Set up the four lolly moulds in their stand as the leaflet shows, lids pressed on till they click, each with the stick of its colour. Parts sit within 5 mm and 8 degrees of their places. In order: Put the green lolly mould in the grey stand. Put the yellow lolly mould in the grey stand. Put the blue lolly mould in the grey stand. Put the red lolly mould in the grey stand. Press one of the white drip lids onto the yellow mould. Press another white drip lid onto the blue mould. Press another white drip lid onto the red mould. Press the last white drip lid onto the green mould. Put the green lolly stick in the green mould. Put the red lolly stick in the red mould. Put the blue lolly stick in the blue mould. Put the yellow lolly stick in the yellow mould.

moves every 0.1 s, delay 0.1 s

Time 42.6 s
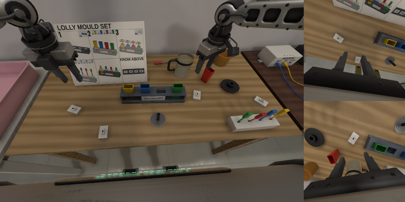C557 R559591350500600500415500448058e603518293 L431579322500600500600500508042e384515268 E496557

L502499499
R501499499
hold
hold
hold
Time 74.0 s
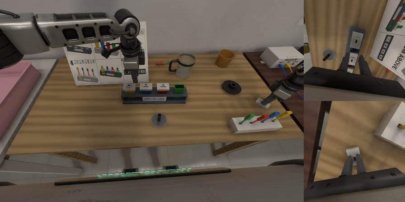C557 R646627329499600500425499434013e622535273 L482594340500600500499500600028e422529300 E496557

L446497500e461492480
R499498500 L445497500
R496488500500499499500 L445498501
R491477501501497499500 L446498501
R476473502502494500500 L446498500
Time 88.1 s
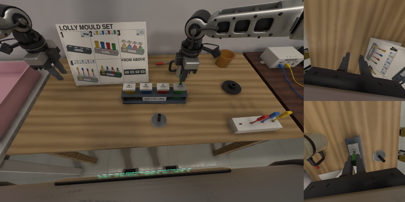C557 R535596340500600500502500400011e593521302 L406591340501600500499500600028e385527272 E496557

R500511500
hold
hold
R500501500500500500515
hold
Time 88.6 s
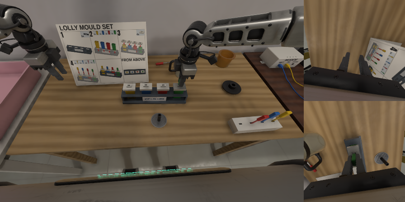C557 R535602340500600500502500400011e593523303 L406591340501600500499500600028e385527272 E496557

hold
hold
R500493500
R500481500
R503471498
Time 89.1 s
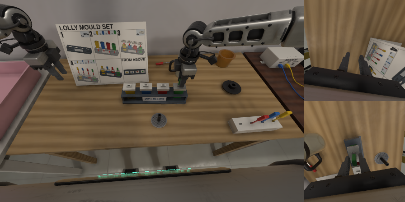C557 R535600340500600500502500400026e593522302 L406591340501600500499500600028e385527272 E496557

R507468496
R518472490500500500506
R532480483500499500500e530489478
R543488478e537493470
R546493476499499500500e539499465
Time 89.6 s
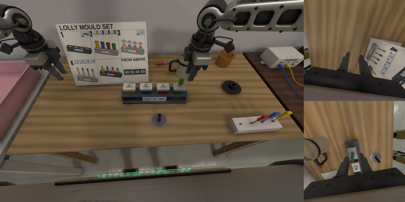C557 R545586334500600501503501400032e606516293 L406591340501600500499500600028e385527272 E496557

R546496476e537503462
R546497476e534504459
R546498475499499500500e530505457
R545498475e527510455
R546500476500499499500e524511452
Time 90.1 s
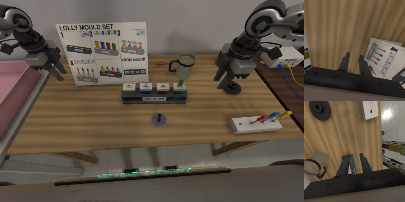C557 R570584321499600500505500400032e624519270 L406591340501600500499500600028e385527272 E496557

R546501476500499499500
R545502476
R546503476500499500500
R546505475
R546507475499499499500
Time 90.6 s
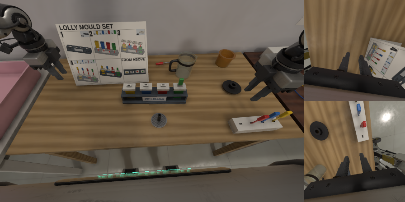C557 R592584309499600501506501400032e631525248 L406591340501600500499500600028e385526272 E496557

R541511479
R532517484
R520520489
R509520495
R502515499
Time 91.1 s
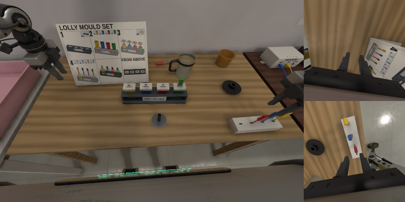C557 R611592299500600500507500400032e631531230 L406591340501600500499500600028e385526272 E496557

hold
hold
hold
R500500501
R500502501
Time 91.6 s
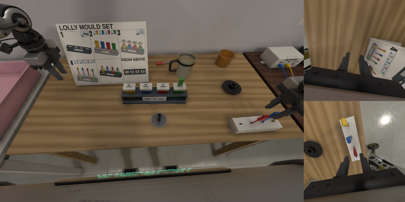C557 R612595299500600500507500400032e631531230 L406591340501600500499500600028e385526272 E496557

R500509500500499500500
R500517500
R500521500
R499521500
R500519499
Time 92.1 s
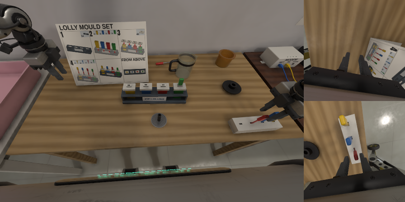C557 R612603299500600500508500400032e632530232 L406591340500600500499500600028e385526272 E496557

R500515500
R500509500
hold
hold
R500499499500500500468
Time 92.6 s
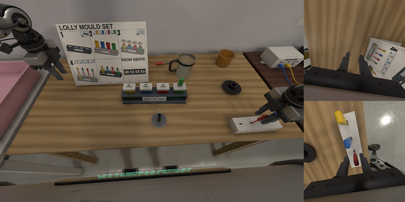C557 R612608299500600500508500400032e632529234 L406591340501600500499500600028e385526272 E496557

hold
R500500500
hold
R500498500
R500487500
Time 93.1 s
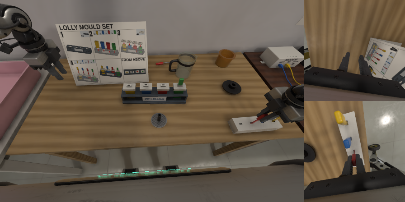C557 R612608299500600500508500400011e632530233 L406591340501600500499500600028e385526272 E496557

R499473501
R497465501e499505490
R493464501
R476469502
R459476504500501500500
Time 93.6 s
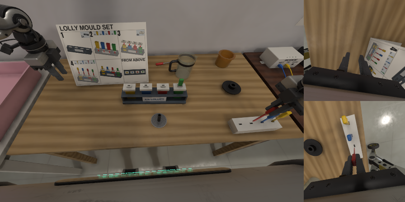C557 R607592299500600500508500400011e631531232 L406591340500600500499500600028e385527272 E496557

R449480506
R447483507
R446486509500501501500
R446487511
R447487514500501501500
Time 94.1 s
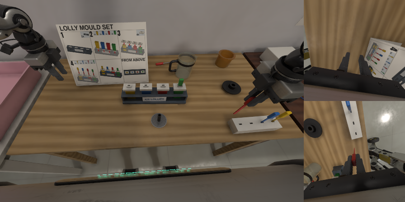C557 R579583304500600500506500400011e630524253 L406591340500600500499500600028e385527272 E496557

R448488516e479477556
R448489519500502500500e474476556
R449489521
R450490523500501501500
R451491526
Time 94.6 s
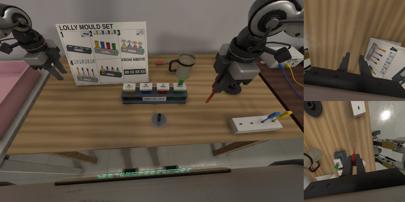C557 R554577312501600500504500400011e619514277 L406591340500600500499500600028e385526272 E496557

R452492528500501501500
R453493530
R454494532501501500500e454492532
R456495534501501500500e454493527
R459500534501501500500
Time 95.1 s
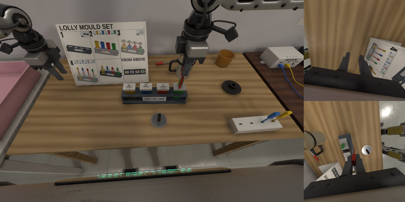C557 R526573330500600499502499400011e591508301 L406591340500600500499500600028e385527272 E496557

R464505531
R477514521
R492519510
R500516503
R502508501
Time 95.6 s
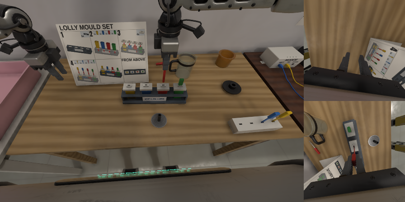C557 R515579339500600500501500400011e579512307 L406591340500600500499500600028e385527272 E496557

R501502500
hold
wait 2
R500503500
R500506500
R500508500
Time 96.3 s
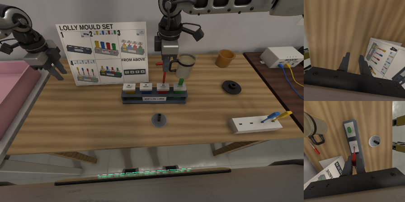C557 R515580339500600500502500400011e579513307 L406591340501600500499500600028e385527272 E496557

R500508500
R500509500
R500511500
R500517500
R500524500
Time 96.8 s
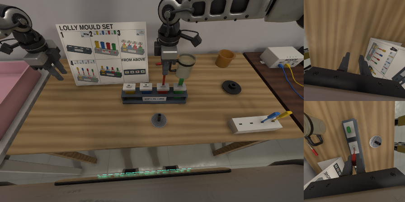C557 R515585339500600500501500400011e578515308 L406591340501600500499500600028e385526272 E496557

R501536500
R500533502500500501500
R500525500
R500520499
R500511500
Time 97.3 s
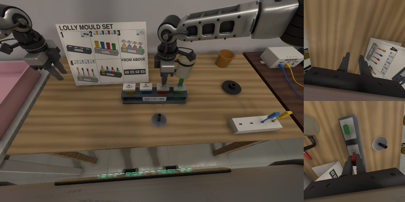C557 R515600339500600500502500400011e577524309 L406591340500600500499500600028e385527272 E496557

hold
hold
R500501500500500500515
hold
hold
